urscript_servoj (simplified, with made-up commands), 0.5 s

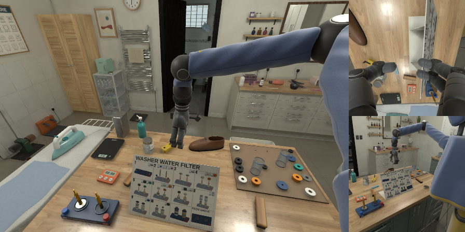R joints 117 39 -116 113 -74 16 13, 714 -208 339, 1 1 -100, -85 53 0, 47, tips 0 -36 159, 15 34 161, -15 34 160. Torso joints 856. Base. Camera 145 -29 835, 83 -22 -51, -25 -97 0
servoj([2.0446, 0.6864, -2.0204, 1.9685, -1.2911, 0.2710, 0.2243])
rq_move(176)
set_thumb([0.000, -0.036, 0.159])
set_index([0.015, 0.034, 0.161])
set_middle([-0.015, 0.034, 0.160])
set_torso([0.856])
set_base([0.000, 0.000, 0.0000])

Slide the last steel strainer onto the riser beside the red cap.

servoj([2.0849, 0.9186, -2.1150, 1.9844, -1.3322, 0.2229, 0.0543])
set_index([0.015, 0.035, 0.161])
set_middle([-0.015, 0.035, 0.160])
set_base([0.000, 0.000, 0.0001])
